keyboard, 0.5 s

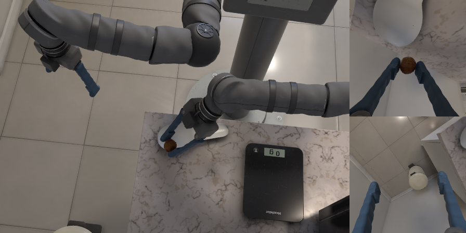R -266 954 496, 0 100 0, 86 0 -51, 124. L -11 1092 359, -56 78 -27, 43 -1 -90, 34. Camera 1183, 0 93 38, 100 0 0

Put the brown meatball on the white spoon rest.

L> d14 f14 w46 e8 x4
